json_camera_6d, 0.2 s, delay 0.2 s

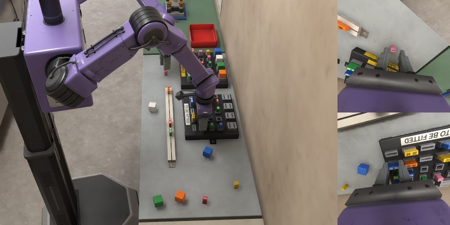R 127 42 1478, 1 72 70, -3 -70 72, 28. L -16 -212 1747, 1 71 70, -39 -64 66, 30. Base. Camera 1987, -1 -72 -70
{"right": {"position": [0.127, 0.042, 1.478], "rotation": [-0.999, 0.033, -0.016, -0.034, -0.697, 0.716], "gripper": 0.028}, "left": {"position": [-0.016, -0.212, 1.747], "rotation": [-0.919, 0.281, -0.277, -0.395, -0.641, 0.658], "gripper": 0.030}, "base": [0.000, 0.000, 0.000]}

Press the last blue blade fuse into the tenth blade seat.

{"right": {"position": [0.127, 0.042, 1.476], "rotation": [-0.999, 0.027, -0.020, -0.034, -0.698, 0.716], "gripper": 0.000}, "left": {"position": [-0.014, -0.212, 1.747], "rotation": [-0.919, 0.279, -0.279, -0.395, -0.642, 0.658], "gripper": 0.030}, "base": [0.000, 0.000, 0.000]}
